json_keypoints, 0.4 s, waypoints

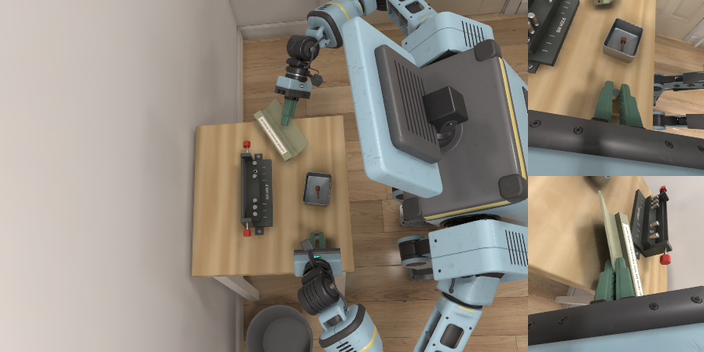R 492 -197 40, 30 82 -49, 51 30 81, 3. L 422 154 75, 0 -76 -65, -100 1 0, 10. Base. Camera 382 450 1392, 12 -34 -93, -99 2 -14
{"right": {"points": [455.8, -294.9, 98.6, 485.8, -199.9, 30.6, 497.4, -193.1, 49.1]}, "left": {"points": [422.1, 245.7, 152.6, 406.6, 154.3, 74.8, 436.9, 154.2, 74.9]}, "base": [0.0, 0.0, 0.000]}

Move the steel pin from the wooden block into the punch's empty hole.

{"right": {"points": [455.6, -295.1, 98.7, 486.5, -199.5, 32.4, 496.7, -193.6, 48.6]}, "left": {"points": [506.9, 137.9, 176.4, 496.3, 46.6, 98.6, 516.7, 46.5, 98.6]}, "base": [-0.1, 0.0, 0.000]}
